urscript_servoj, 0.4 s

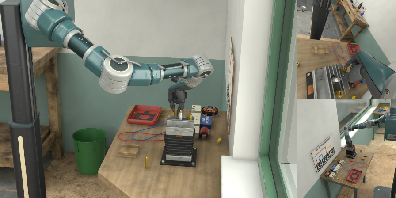R joints 56 30 -60 69 95 -94 -98, 525 -96 182, 0 1 -100, -64 77 0, 4, tips 15 34 125, 15 61 126, 6 44 74, -10 40 66, -21 39 60. Torso joints 876. Base. Camera 474 -1678 829, -3 93 -36, 100 4 0
servoj([0.9733, 0.5165, -1.0442, 1.2000, 1.6645, -1.6435, -1.7048])
rq_move(245)
set_thumb([0.015, 0.034, 0.125])
set_index([0.015, 0.061, 0.126])
set_middle([0.006, 0.044, 0.074])
set_ring([-0.010, 0.040, 0.066])
set_little([-0.021, 0.039, 0.060])
set_torso([0.876])
set_base([0.000, 0.000, 0.0000])

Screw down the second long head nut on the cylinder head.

servoj([0.7961, 0.7197, -0.9435, 1.5515, 1.5098, -1.1912, -0.9371])
rq_move(255)
set_thumb([0.017, 0.049, 0.118])
set_index([0.019, 0.042, 0.118])
set_middle([0.006, 0.044, 0.071])
set_ring([-0.010, 0.040, 0.063])
set_little([-0.020, 0.039, 0.057])
set_base([0.000, 0.000, 0.0001])
